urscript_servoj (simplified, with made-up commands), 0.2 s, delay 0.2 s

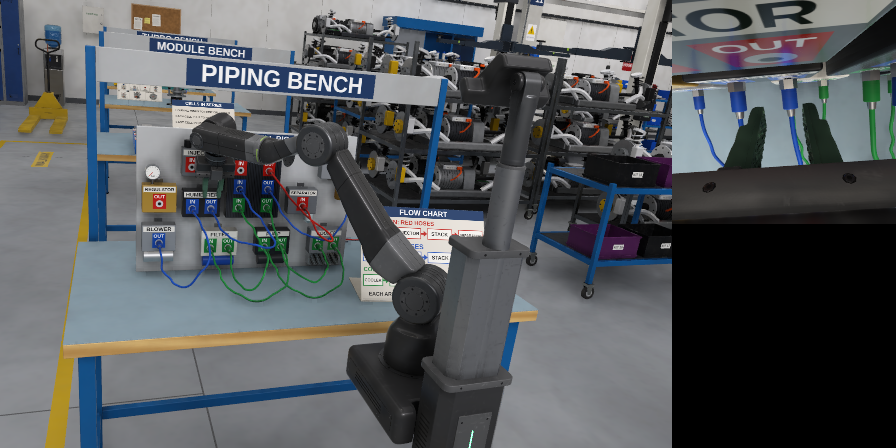R joints -43 52 37 -14 76 44, 675 406 281, 36 0 -93, 0 -100 0, 30. Torso joints 490. Base. Camera -1043 688 753, 89 -36 -30, -34 -93 11
servoj([-0.7423, 0.9003, 0.6457, -0.2522, 1.3258, 0.7738])
rq_move(184)
set_torso([0.490])
set_base([0.000, 0.000, 0.0000])

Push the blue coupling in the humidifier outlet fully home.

servoj([-0.7370, 0.8983, 0.7212, -0.2561, 1.2512, 0.7883])
set_base([0.000, 0.000, -0.0004])
